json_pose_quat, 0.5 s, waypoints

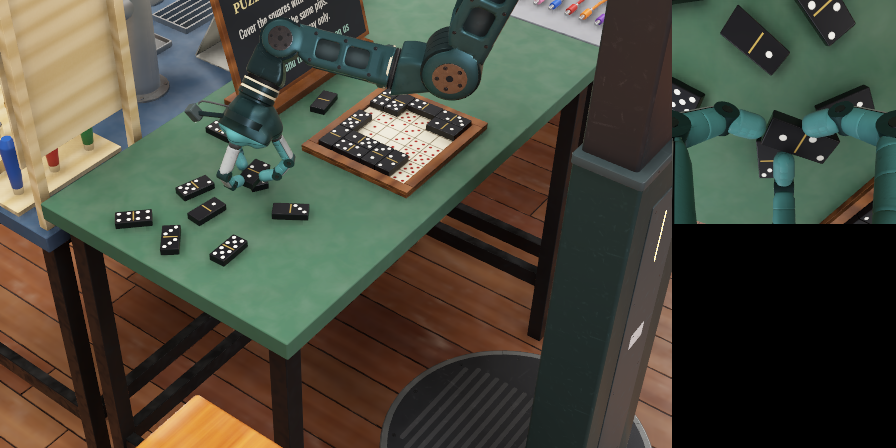R 428 252 60, 10 4 -99, 8 -100 -3, 34, tips 0 -25 135, 22 13 137, -22 13 137. Base. Camera -582 1295 1168, 48 -60 -64, -79 -62 0
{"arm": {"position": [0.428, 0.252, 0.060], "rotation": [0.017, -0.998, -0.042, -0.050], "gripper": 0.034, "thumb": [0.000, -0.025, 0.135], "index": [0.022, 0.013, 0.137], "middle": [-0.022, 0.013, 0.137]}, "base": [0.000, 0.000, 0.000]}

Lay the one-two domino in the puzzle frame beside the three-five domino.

{"arm": {"position": [0.431, 0.162, 0.075], "rotation": [-0.045, -0.846, -0.485, -0.218], "gripper": 0.019, "index": [0.018, 0.010, 0.135], "middle": [-0.018, 0.011, 0.135]}}
